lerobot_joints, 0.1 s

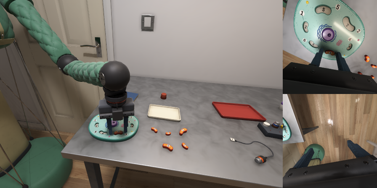R joints -33 113 8 113 99 -59 29, 624 -572 245, 0 0 -100, 0 -100 0, 110. L joints 39 -11 -45 70 21 -103 152, 767 -258 33, 0 -2 -100, 97 25 0, 43. Torso joints 801. Camera 847 -608 378, 0 88 -48, 100 3 4
{"right_j1.pos": -32.6, "right_j2.pos": 113.0, "right_j3.pos": 8.4, "right_j4.pos": 112.7, "right_j5.pos": 99.1, "right_j6.pos": -58.8, "right_j7.pos": 28.6, "right_grip.pos": 100, "left_j1.pos": 38.7, "left_j2.pos": -11.4, "left_j3.pos": -45.1, "left_j4.pos": 69.6, "left_j5.pos": 20.7, "left_j6.pos": -102.9, "left_j7.pos": 152.4, "left_grip.pos": 39, "t1.pos": 801.4}

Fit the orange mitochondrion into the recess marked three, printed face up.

{"right_j1.pos": -32.7, "right_j2.pos": 113.0, "right_j3.pos": 8.4, "right_j4.pos": 112.7, "right_j5.pos": 99.1, "right_j6.pos": -58.7, "right_j7.pos": 28.6, "right_grip.pos": 100, "left_j1.pos": 39.4, "left_j2.pos": -11.7, "left_j3.pos": -44.5, "left_j4.pos": 70.9, "left_j5.pos": 20.8, "left_j6.pos": -105.0, "left_j7.pos": 152.6, "left_grip.pos": 54, "t1.pos": 801.5}
